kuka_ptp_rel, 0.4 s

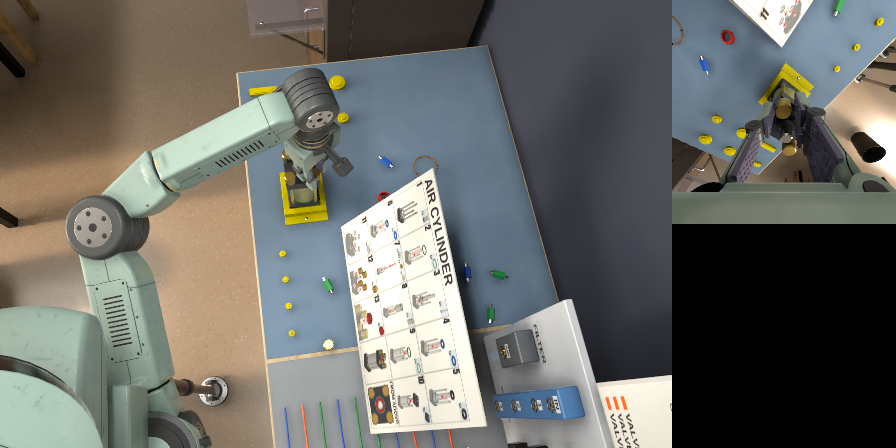R joints -104 106 76 85 74 105 67, 506 458 1001, 0 -1 -100, -80 -60 0, 25. Torso joints 617. Base. Camera 466 32 1938, 7 32 -95, 99 -14 2

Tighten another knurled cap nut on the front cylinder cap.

PTP_REL {A1 -0.32, A2 4.91, A3 2.76, A4 -1.89, A5 -4.67, A6 -2.13, A7 -35.65}
